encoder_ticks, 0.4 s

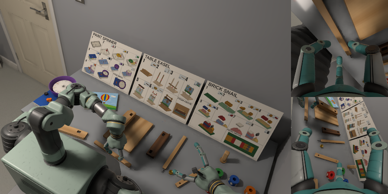R joints 42 113 -67 122 -10 40 143, 359 -382 245, 58 70 -41, 80 -56 19, 142, tips 0 -82 147, 71 41 147, -71 41 147. L joints 77 10 -91 119 -141 114 63, 339 -22 69, 0 0 -100, 99 -12 0, 52, tips 0 34 147, 29 -17 146, -29 -17 146. Torso joints 355. Camera -224 -400 1129, 65 29 -70, 46 -88 7
2520,3334,1285,3432,1939,2504,3672,142,0,-82,147,71,41,147,-71,41,147,2922,2167,1017,3403,445,3349,2770,52,0,34,147,29,-17,146,-29,-17,146,355

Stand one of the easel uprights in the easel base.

2520,3334,1285,3430,1938,2506,3671,142,0,-82,147,71,41,147,-71,41,147,2926,2182,1018,3409,450,3347,2760,52,0,34,147,29,-17,147,-29,-17,147,355
